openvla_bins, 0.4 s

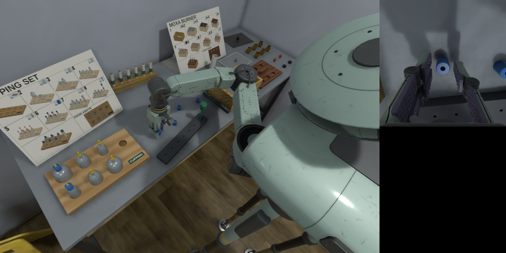R -141 14 930, -12 60 79, 69 -52 50, 33. Base. Camera 1610, 11 -61 -79

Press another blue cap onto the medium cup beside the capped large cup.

128 133 134 128 128 128 70 128 128 128
